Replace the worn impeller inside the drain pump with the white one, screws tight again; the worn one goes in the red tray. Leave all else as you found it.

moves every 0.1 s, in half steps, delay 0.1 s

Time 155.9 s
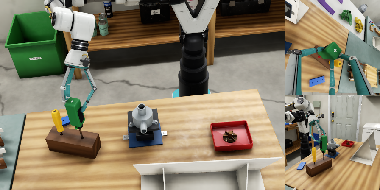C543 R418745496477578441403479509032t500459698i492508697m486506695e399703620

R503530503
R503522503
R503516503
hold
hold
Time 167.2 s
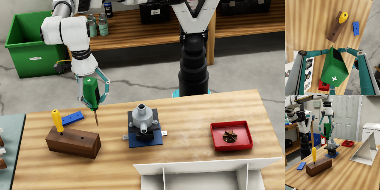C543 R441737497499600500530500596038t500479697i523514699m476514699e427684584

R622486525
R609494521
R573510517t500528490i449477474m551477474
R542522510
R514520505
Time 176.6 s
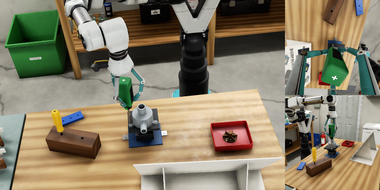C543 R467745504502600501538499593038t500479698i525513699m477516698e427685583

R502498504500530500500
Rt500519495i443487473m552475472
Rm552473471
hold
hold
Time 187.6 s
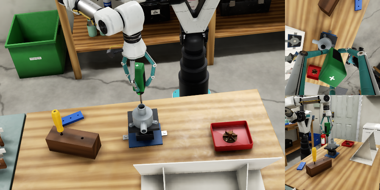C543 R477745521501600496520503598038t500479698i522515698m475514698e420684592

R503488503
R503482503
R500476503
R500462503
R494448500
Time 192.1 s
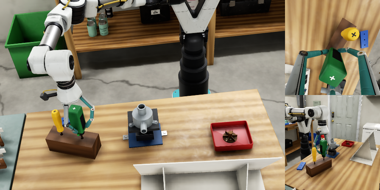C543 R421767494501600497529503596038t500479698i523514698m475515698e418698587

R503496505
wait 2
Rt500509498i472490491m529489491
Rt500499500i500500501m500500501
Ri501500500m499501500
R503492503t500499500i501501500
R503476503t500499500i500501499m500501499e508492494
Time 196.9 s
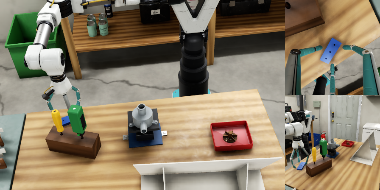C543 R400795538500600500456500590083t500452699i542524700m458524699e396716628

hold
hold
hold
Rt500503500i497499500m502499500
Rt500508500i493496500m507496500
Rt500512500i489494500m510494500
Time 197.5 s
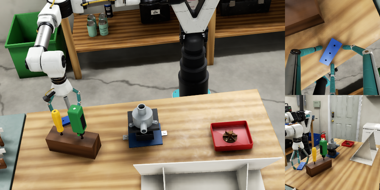C543 R400798538499600500457500590082t500453699i542524700m459524699e396717628

Rt500512500i490494500m510494500
Rt500505500i495497500m508495500
Rt500504500i495497500m504498500
Rt500501500i498499500m501500500
Rt500507499i492496499m506497499
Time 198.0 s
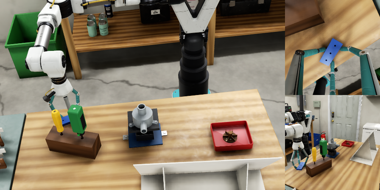C543 R400798538499600500457500590056t500466700i530518700m470517699e396717628

Rt500511497i487493497m512493497
Rt500513497i485491496m515490496
R503496503i490491497m511490497
R504484501t500512498i496490499m505490499
R511474499500502500500t500510499i500492500m501492500
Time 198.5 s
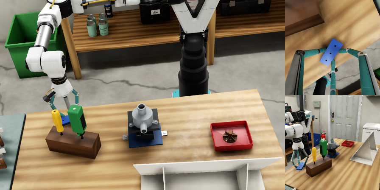C543 R401798538499600500457500590045t500468699i522517698m478516698e396717628

R532472497500510500500t500508499i503494500m497494500
R556478494500520500500t500507499i503496500m496496500
R576488489500528500500t500506499i500498500m499499500
R586494487500532500500t500505499i500499500m499499500
R591496487500534500500t500504499i501499500m498499500
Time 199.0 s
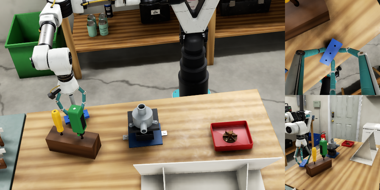C543 R409794536499600500467500594048t500467700i524517699m476517699e396715626

R591496487500534500500i502498500
R586500487500532500500t500503500i503498500
R573502490498528499500i502497500m499498500
R553508494500520497500t500505500i499496500m501497500
R532512497t500505499i498497499
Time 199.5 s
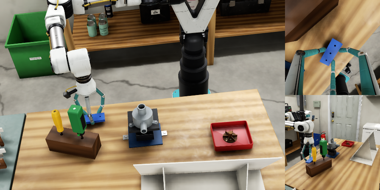C543 R426794533499600500489500599050t500467700i525517699m475517699e398713618

R516516500i500498500m499498500
R507518501500502500500t500504499i501499500
Rt500503499i502499500m498499500
R503506503
Rm498499500
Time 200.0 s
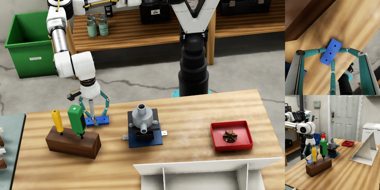C543 R429798533500600500493500600050t500467700i525517699m475517699e399713616

Rt500504500i499497500m501497500
Rt500507499i495495499m505495499
Rt500508498i494494498m507494498
Rt500504499i498498499m503497499
R502496501t500499500i501501500m499501500
Ri502501500m497501500
Rt500498500i503501500m497501500
Rt500498500i503501500m497501500
Rt500497500i503501500m497501500
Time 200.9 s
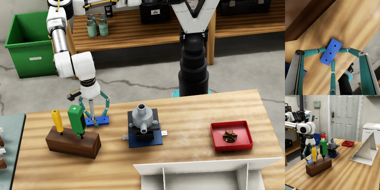C543 R429798533500600500493500600053t500466700i526518699m474518699e399713616

R503490503t500492500i509504500m492503500
R503474503t500487500i513506501m487505501
R502458504t500490500i511505501
R502448504i506502500
R502436507m498501500
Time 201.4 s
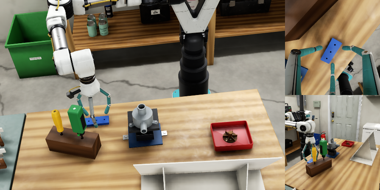C543 R429793533500600500493500600081t500452700i540524700m460523700e399712617

R502422513i501500500
R501404517i501500500m499500500e499482513
R500388521
R501376523
R503372524
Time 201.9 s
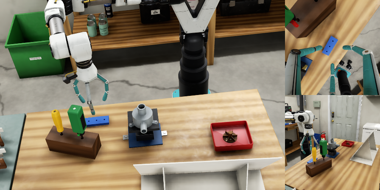C543 R429775535500600499493501600082t500452700i541524699m459524700e398710619

R503376524
R501386523
R501404520
R502426515
R502452510
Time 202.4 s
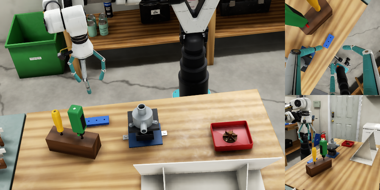C543 R429752539500600500493500600083t500452700i541524699m459524700e399705620

R502474507
hold
hold
hold
hold
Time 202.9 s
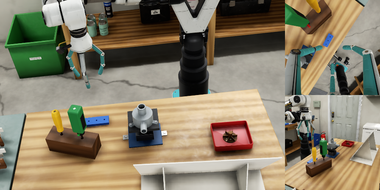C543 R429748540500600500493500600083t500452700i541524699m459524700e399704619

hold
hold
hold
hold
hold
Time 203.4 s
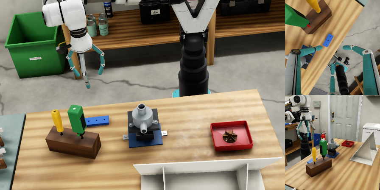C543 R429748540500600500493500600083t500452700i541524699m459524700e399704619

done
